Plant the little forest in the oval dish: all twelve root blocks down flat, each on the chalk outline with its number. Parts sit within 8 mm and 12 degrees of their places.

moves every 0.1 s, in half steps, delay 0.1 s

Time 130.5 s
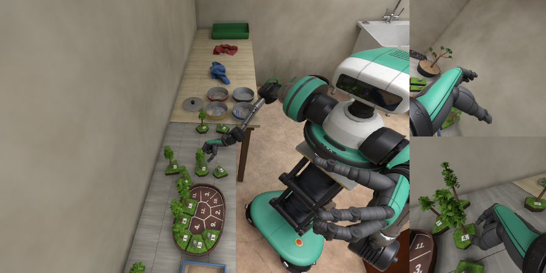C548 R493728417457575450425500566017t515525624i515569625m506544574r490540566l479539560e587682490 L547577289405503532532513594096t515512623i521394624m504394625r487393622l472396602e613664288

Re542550466
R499498498e540548462
Re529534471
R500500500
hold
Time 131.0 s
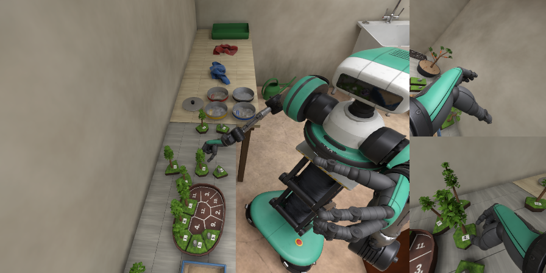C548 R493728417457575450425500566017t515525624i515569625m506544574r490540566l479539560e597694481 L547577289405503532532513594096t515512623i521394624m504394625r487393622l472396602e613663288

hold
R494502494
R486504485t499502500i500497500
R476508475t500502500
R471514466t500507499i501492499m500500498r500501498l500501498
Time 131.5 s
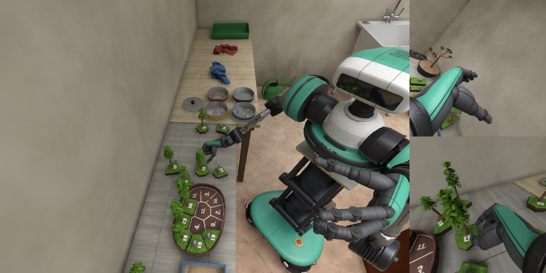C548 R491729415457575450425500566015t515526624i515568625m506544574r490540566l479539560e595696480 L547577289405503532532513594096t515512623i521394624m504394625r487393622l472396602e613664288

R475512470t500499500i500499500m500500501r500501500l500501500
R484508481t500503500i500495499m500500499r500500499l501500500
R492502491t500498501i500502501m500500501r500500501
Ri500502500
hold
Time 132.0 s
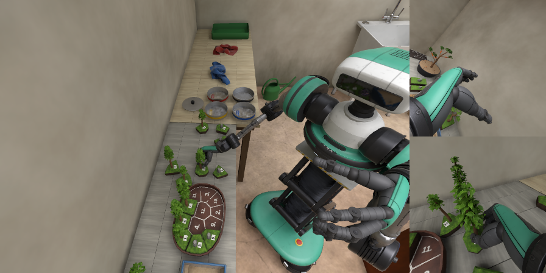C548 R486731409457575450425500566011t515528624i515564625m506543574r490540566l479539559e589700474 L547577289405503532532513594096t515512623i521394624m504394625r487393622l472396602e613663288

Rt500503500i500496500
Rt500506500i500496500
Ri500495500
Rt500505500i501495500
Rt500505500i501495500
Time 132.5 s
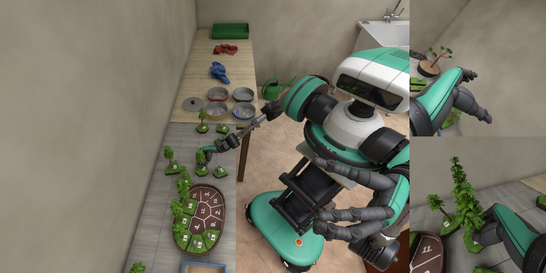C548 R486731409457575450425500566006t515532625i515562625m506544574r490540566l479539559e589700474 L547577289405503532532513594096t515512623i521394624m504394625r487393622l472396602e613664288

Rt500501500i501495500
Rt500499500
Rt500505498i500495498
Rt501511497i501492497m500500497r500500497l500500498
Rt501515496i501490496
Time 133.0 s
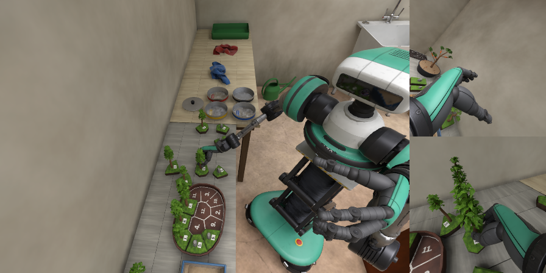C548 R486731409457575450425500566002t515533625i516557626m506544574r490540566l479539559e589700474 L547577289405503532532513594096t515512623i521394624m504394625r487393622l472396602e613664288

Rm500500497r500500497l500500497
Rt501513496i502489496m500500497r500500497
Rm500500497r500500497l501501498
Ri502488496m500500497r500500497l501501498
hold
R500498500m500500497r500501497l500500498
R502488499
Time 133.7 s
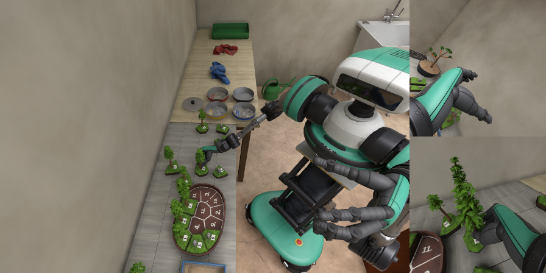C548 R486731409457575450425500566000t515536624i516557625m507544568r490540560l479540554e589700474 L547577289405503532532513594096t515512623i521394624m504394625r487393622l472396602e613664288

R501476495m500500497r500501497l500500498e490496506
R502460476e479500496
R503448454501502502500m500501497r499501498l500501499e470510476
R505446427501504502500e460522452
R509456406500504500500e451530429
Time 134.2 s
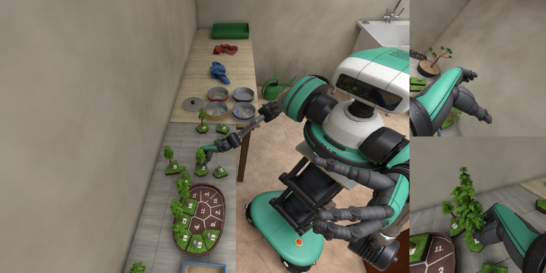C548 R487723404456575451425500566000t514536624i516557626m507544564r490542557l479540552e585700472 L547577289405503532532513594096t515512623i521394624m504394625r487393622l472396602e613663288

R509472394499504498500t503512496r500501499l500501499e453532414
R507484391500504500500e457528404
R506492389500504500500e464520400
R505496388498504501500e470514399
R505498388498504501500e476508398
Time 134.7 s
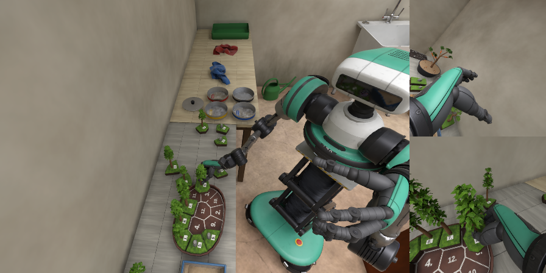C548 R489717373454575453429500570000t515536624i516557626m507545563r490543555l478542551e574708449 L547577289405503532532513594096t515512623i521394624m504394625r487393622l472396602e613664288

R504502389500504500500e478502397
R495502389e478492397
R487502392500502500500e468476407
R479502406e454462430
R472504426e449458449
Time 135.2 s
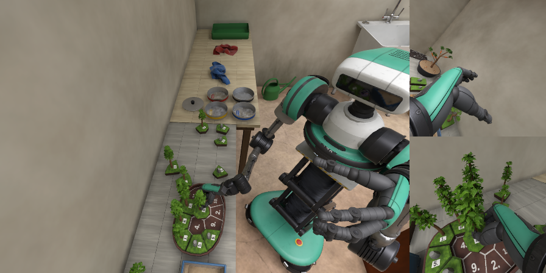C548 R487717343452575455431500572000t515536624i516557626m507545563r490543555l478542551e566706422 L547577288405503532532513594096t515512623i521394624m504394625r487393622l472396602e613663288

R474506453e460466468
R480504475e475478482
R490502492e489490493
R497500499
hold
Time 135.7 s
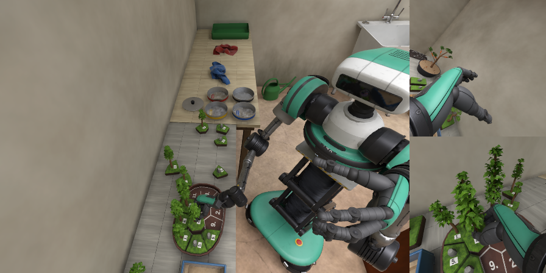C548 R482719333452575454431500572000t515536624i516557626m507545563r490543555l478542551e558699413 L547577289405503532532513594096t515512623i521394624m504394625r487393622l472396602e613664288

hold
R501500502
R503504501501506502500
R503506501503510505500
R502508499
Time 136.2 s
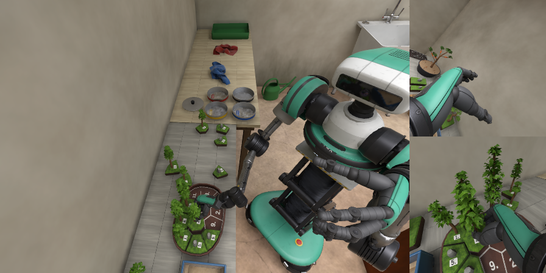C548 R482719333451575455432499573000t515536624i516557626m507545563r490543555l478542551e558699412 L547577289405503532532513594096t515512623i521394624m504394625r487393622l472396602e613664288

R502508499
R501510502
R501510502
R500510500
R500510500
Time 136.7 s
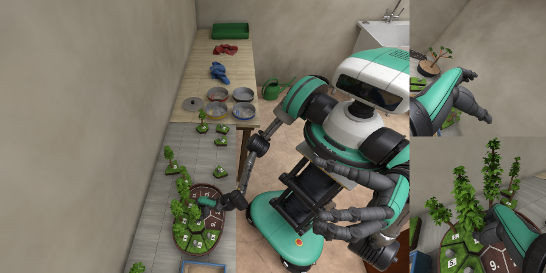C548 R482722333449575457434498575000t515536624i516557626m507545563r490543555l478542551e559699411 L547577289405503532532513594096t515512623i521394624m504394625r487393622l472396602e613664288

R500510500
R500510500
R500510500
R500510500
R500510500
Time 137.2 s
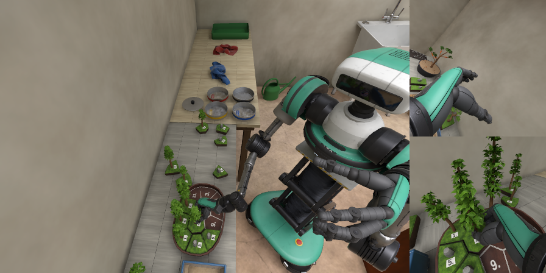C548 R482725333449575457434497575000t515536624i516557626m507545563r490543555l478542551e559699411 L547577289405503532532513594096t515512623i521394624m504394625r487393622l472396602e613664288

R500510500500498500500
R500510500
R501510502
hold
hold
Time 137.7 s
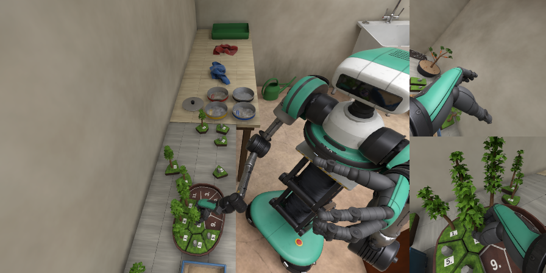C548 R482728333449575457433497574000t515536624i516557626m507545563r490543555l478542551e560700411 L547577289405503532532513594096t515512623i521394624m504394625r487393622l472396602e613664288

hold
R500500500
hold
Rt501506498i501493497
Rt500501500i500499500
R500498500t500499500i500501500
Rt500499500i500502500
R505496504t500498500i500502500
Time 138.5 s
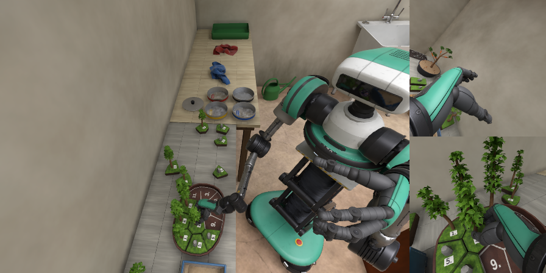C548 R482728333449575457433497574002t515535625i516559626m507545563r490543555l478542551e560700411 L547577289405503532532513594096t515512623i521394624m504394625r487393622l472396602e613664288

R514492512498500497500t500498500i499503500
R525490522495500496500t500493500i499507500m500500502r500499502l500499501
R536488532t500491500i499509500m500499507r500498506l501498505e507516540
R539486542500502500500t500497500i500502500m500499505r500499505l500499504e509516546
R532482553502506499500t500495500i500504500m500497505r500499507l501498504e509514546
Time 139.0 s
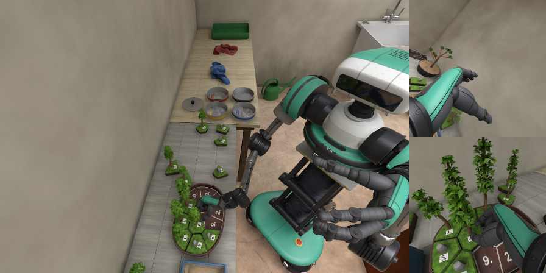C548 R487726337451575455433500574012t515528625i515566626m507545565r490541558l478541553e561702417 L547577289405503532532513594096t515512623i521394624m504394625r487393622l472396602e613664288

R521480567502510499500t500494500i500506500m500499504l501498503
R513476585502514499500m500499504r500499504l501499503
R507476603500514500500r500500502
R504480609500510500500m499501503l500500501e509500585
R502486613502506499500l500500501e510492594
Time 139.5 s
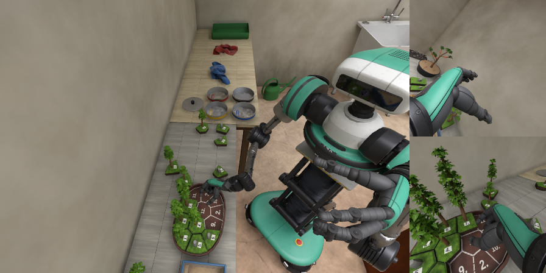C548 R492720358447575461440500580022t515521625i515573626m507542572r490540565l479539558e564706433 L547577288405503532532513594096t515512623i521394624m504394625r487393622l472396602e613664288

R497494613e516486602
R496500614500498500500
R496502614500494500500
R497506613502492499500
R499508612502490499500e536438616
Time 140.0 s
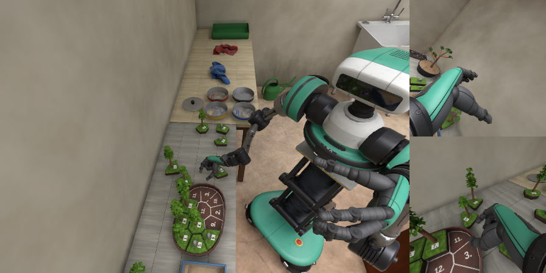C548 R492719389447575461440500580023t515521625i515574626m506543574r490540566l479539559e570701462 L547577289405503532532513594096t515512623i521394624m504394625r487393622l472396602e613664288

R501508611500490500500
R503508610500492500500
R507508610501492497500
R510506610502492499500
R513504611500494500500
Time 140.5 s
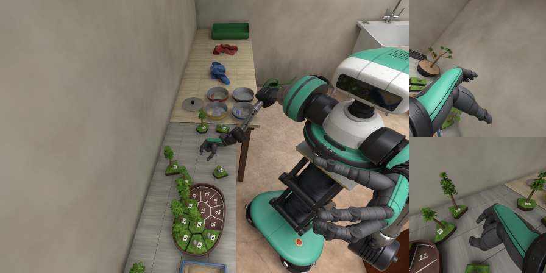C548 R493721419452576456433501574023t515520625i515574626m506543574r490540566l479539559e584683489 L547577289405503532532513594096t515512623i521394624m504394625r487393622l472396602e613664288

R516500614500496500500
R520496612503496501500e608490506
R523494610e611508487
R529494608e603508478
R537494606e595500476
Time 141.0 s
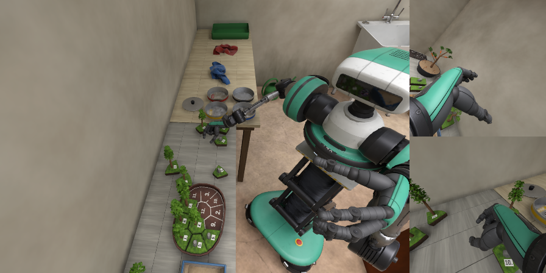C548 R498721449455576454429500570023t515520625i515574626m506543574r490540566l479539559e612677494 L547577289405503532532513594096t515512623i521394624m504394625r487393622l472396602e613664288

R546498601e589494473
R553502597e582492470
R560508593e576490467
R567518586500502500500e570486465
R567522577e561482469
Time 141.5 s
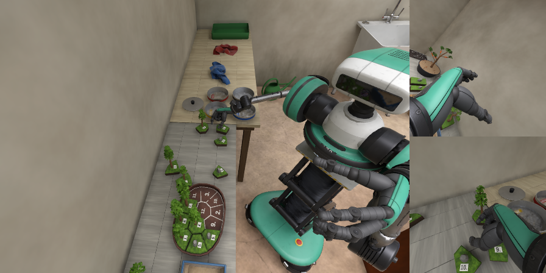C548 R511721476454577455429500571023t515520625i515574626m506543574r490540566l479539559e635675487 L547577289405503532532513594096t515512623i521394624m504394625r487393622l472396602e613664288

R562526565e548486471
R549526548e532494476
R529522525502502499500e515506482
R512516509e507508489
Re501508495
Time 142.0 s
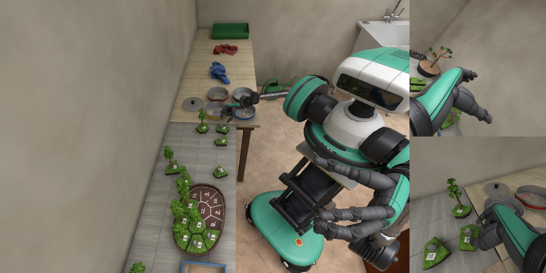C548 R526726491454577455430500572023t515520625i515574626m506543574r490540566l479539559e647672480 L548577289405503532532513594096t515512623i521394624m504394625r487393622l472396602e613663288

R500502500
hold
hold
R495506496
R488512491t500501500i500498500
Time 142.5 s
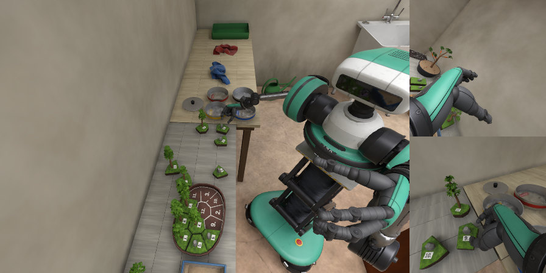C548 R526728492454577456431500572023t515520625i515574626m506543574r490540566l479539559e647673479 L547577289405503532532513594096t515512623i521394624m504394625r487393622l472396602e613663288

R478522483t500506499i500493499m500500499
R472530477t500503500i500497500m501500500
R477526481t500505499i500495499
R486516488t500499500i500501500m500500501
R493506492
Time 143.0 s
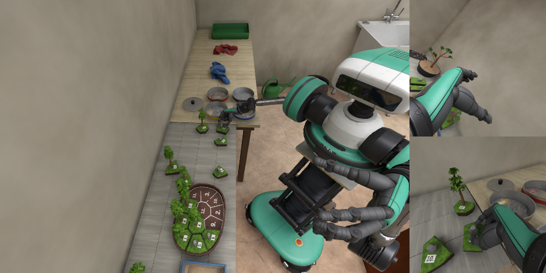C548 R521734487454577456431500572017t515525624i515570625m507543574r490540566l479539559e643681477 L547577289405503532532513594096t515512623i521394624m504394625r487393622l472396602e613664288

hold
hold
Rt500502500i500497500
Rt500504500i500495500
Rt500504500
Rt500504500i500495500
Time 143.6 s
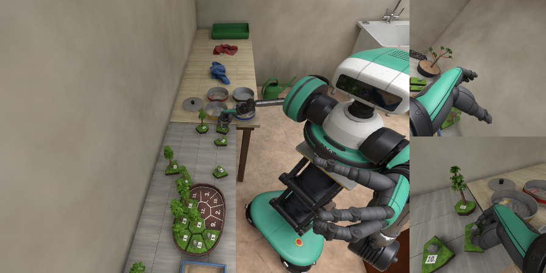C548 R520735486454577456431500572014t515526624i515567625m506543575r490540566l479539559e642683476 L547577289405503532532513594096t515512623i521394624m504394625r487393622l472396602e613664288

Rt500503500i500495500
Rt500503500i500495500
Rt500503500i500495500
Rt500503500i500494500
Rt500501500i500498499
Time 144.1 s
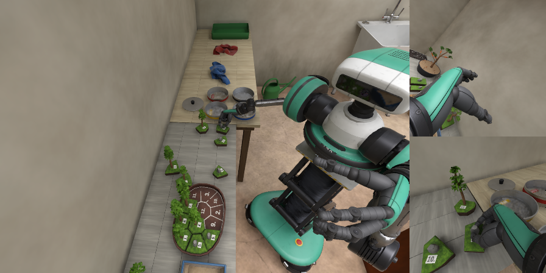C548 R520735486454577456431500572007t515530624i515561626m506543575r490540566l479539559e642683476 L547577289405503532532513594096t515512623i521394624m504394625r487393622l472396602e613664288

Rt500505499i501494498m500500499r500500499
Rt501510497i502491496m500500497r500500497l501501498
Rt501512496i502489496
R500500500m500500497r500500497l501501497
Rt501512497i502489497m500500497r500500497
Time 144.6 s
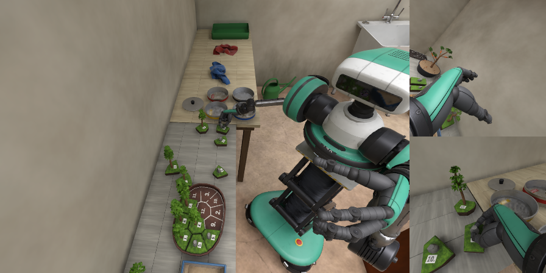C548 R520735486454577456431500572005t515531624i516559625m506543572r490540563l479540557e642683476 L547577289405503532532513594096t515512623i521394624m504394625r487393622l472396602e613664288

Rm500500497l500500498
Rm500500497r500500497l500500498
hold
R500498500i501488496m500500497r500501497l500501498
R497490499
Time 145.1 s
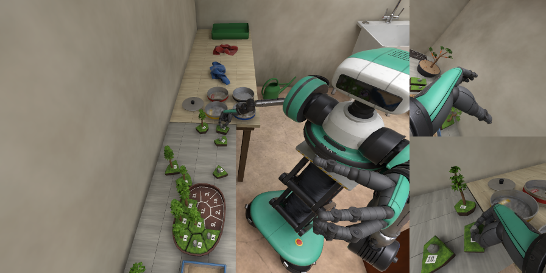C548 R520735486454577456431500572005t515532624i517559626m506544568r490540560l479540554e642683476 L547577289405503532532513594096t515512623i521394624m504394625r487393622l472396602e613664288

R493476497500498500500m500500497r500501498l500501498
R479458489500496500500
R464444479500494500500m500501498r499501499
R448438463500490500500e461516516
R435436450500486500500e443530513
